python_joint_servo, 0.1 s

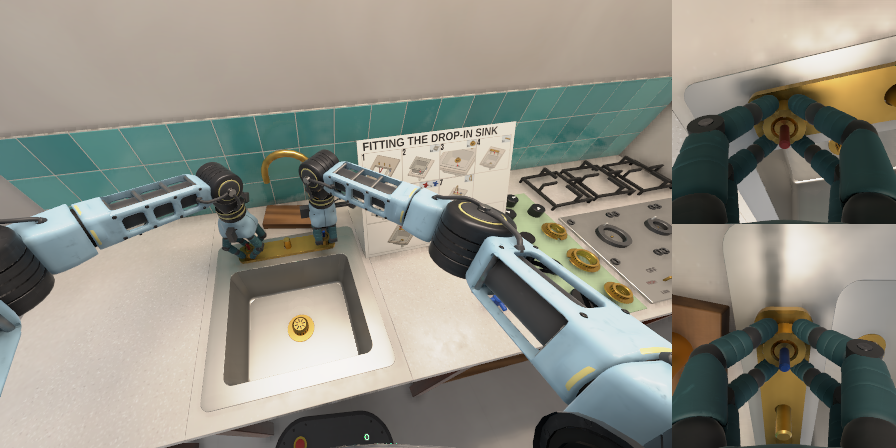R joints 73 2 -80 52 -109 86 40, 560 -10 910, 0 0 -100, -99 -14 0, 10, tips 20 -12 130, 19 14 130, -19 13 130, -19 -12 130. L joints 82 37 -96 82 -95 78 -51, 535 188 910, 0 0 -100, -11 -99 0, 6, tips 20 11 129, 19 -12 130, -19 -13 130, -19 13 130. Torso joints 746. Base. Head -5 48. Camera 134 -6 1444, 66 -6 -75, -9 -100 0
right.servo_j([1.278, 0.043, -1.397, 0.905, -1.900, 1.508, 0.705])
right.gripper.move(0.010)
right.move_thumb(0.020, -0.012, 0.130)
right.move_index(0.019, 0.014, 0.130)
right.move_middle(-0.019, 0.013, 0.130)
right.move_ring(-0.019, -0.012, 0.130)
left.servo_j([1.430, 0.648, -1.682, 1.427, -1.658, 1.359, -0.883])
left.gripper.move(0.006)
left.move_thumb(0.020, 0.011, 0.129)
left.move_index(0.019, -0.012, 0.130)
left.move_middle(-0.019, -0.013, 0.130)
left.move_ring(-0.019, 0.013, 0.130)
torso.move(0.746)
base.move(0.000, 0.000, 0.000)
head.move(-0.089, 0.844)

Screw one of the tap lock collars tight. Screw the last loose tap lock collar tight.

right.servo_j([1.263, 0.042, -1.365, 0.911, -1.932, 1.526, 1.276])
right.gripper.move(0.000)
right.move_thumb(0.019, 0.004, 0.122)
right.move_index(0.019, -0.011, 0.117)
right.move_middle(-0.019, -0.013, 0.117)
right.move_ring(-0.019, 0.011, 0.118)
left.servo_j([1.435, 0.648, -1.686, 1.427, -1.652, 1.358, -1.434])
left.gripper.move(0.000)
left.move_thumb(0.019, -0.004, 0.123)
left.move_index(0.019, 0.012, 0.117)
left.move_middle(-0.019, 0.011, 0.118)
left.move_ring(-0.019, -0.010, 0.118)
